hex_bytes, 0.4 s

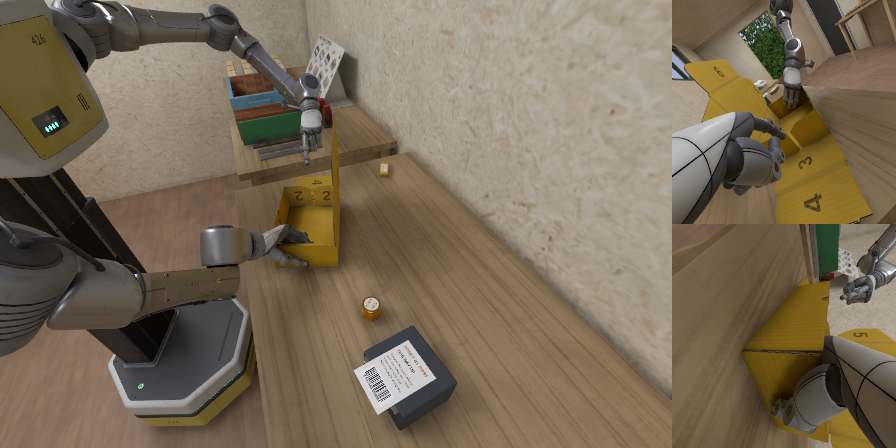R -112 584 518, 71 70 -7, 7 3 100, 3, tips 17 43 133, 25 62 134, 6 62 134, -11 63 131. L -112 516 916, 4 96 -26, -12 26 96, 0, tips 27 -85 102, 31 -119 131, 6 -43 70, -11 -41 63. Base. Camera 614, -4 67 74, 100 6 0

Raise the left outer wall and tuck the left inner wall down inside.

8008047FD800800800FFF800800800800800800800800800800800800729C6383C81C7D271CFFF800800800800800800800800800800800800800800800
